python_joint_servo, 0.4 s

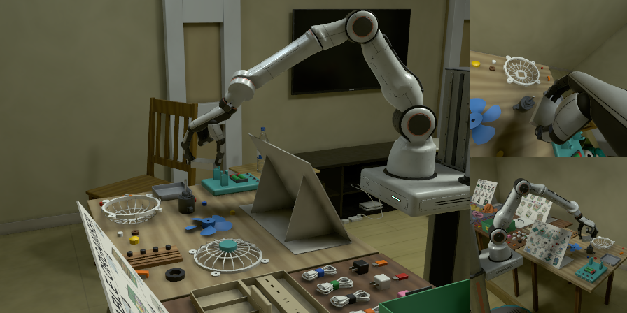R joints 22 26 96 -29 26 25, 702 -272 182, 1 -1 -100, 81 -59 1, 76, tips 21 17 176, 33 114 178, 9 114 178, -14 60 80, -31 59 72. Torso joints 583. Base. Camera 1102 1332 631, -29 -92 -26, -95 31 -1
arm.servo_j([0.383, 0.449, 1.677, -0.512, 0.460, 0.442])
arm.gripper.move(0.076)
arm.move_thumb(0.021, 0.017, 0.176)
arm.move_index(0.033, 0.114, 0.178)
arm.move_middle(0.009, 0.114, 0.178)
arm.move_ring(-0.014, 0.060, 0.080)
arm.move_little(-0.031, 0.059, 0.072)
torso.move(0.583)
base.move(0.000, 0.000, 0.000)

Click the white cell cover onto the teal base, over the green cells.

arm.servo_j([0.481, 0.394, 1.754, -0.837, 0.593, 0.871])
arm.gripper.move(0.061)
arm.move_thumb(0.023, 0.037, 0.174)
arm.move_index(0.033, 0.105, 0.177)
arm.move_middle(0.009, 0.104, 0.176)
arm.move_ring(-0.015, 0.060, 0.080)
arm.move_little(-0.030, 0.059, 0.072)
